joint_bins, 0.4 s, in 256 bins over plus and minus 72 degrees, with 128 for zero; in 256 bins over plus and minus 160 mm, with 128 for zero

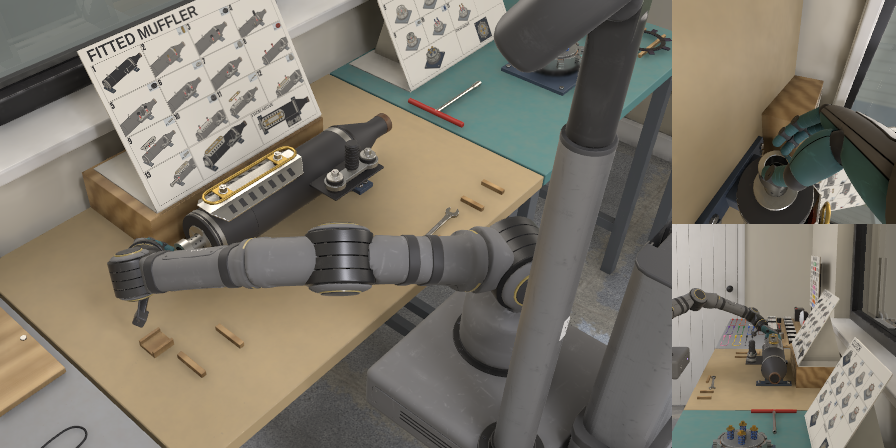R joints -61 71 -42 53 -22 63 38, 569 228 886, 0 -76 -65, 100 0 1, 24, tips 13 21 105, 20 58 105, 5 57 106. Torso joints 524. Base. Camera -306 773 1828, 51 -55 -66, -74 -68 0

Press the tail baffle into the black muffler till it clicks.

127 126 127 134 127 124 129 77 128 128 128 128 128 128 128 128 128 128 128 128 128
